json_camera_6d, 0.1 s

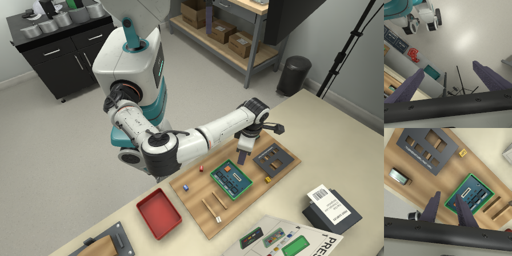R 196 111 805, 4 62 78, -38 73 -56, 39. L 79 -492 978, 5 62 79, 5 -79 61, 128. Base. Camera 1662, -5 -62 -78
{"right": {"position": [0.196, 0.111, 0.805], "rotation": [0.922, 0.275, -0.271, -0.384, 0.732, -0.563], "gripper": 0.039}, "left": {"position": [0.079, -0.492, 0.978], "rotation": [-0.997, -0.011, 0.071, 0.052, -0.787, 0.615], "gripper": 0.128}, "base": [0.000, 0.000, 0.000]}

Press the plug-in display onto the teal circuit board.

{"right": {"position": [0.217, 0.081, 0.827], "rotation": [0.992, 0.062, -0.107, -0.115, 0.779, -0.617], "gripper": 0.039}, "left": {"position": [0.079, -0.492, 0.978], "rotation": [-0.997, -0.011, 0.070, 0.052, -0.786, 0.616], "gripper": 0.128}, "base": [0.000, 0.000, 0.000]}
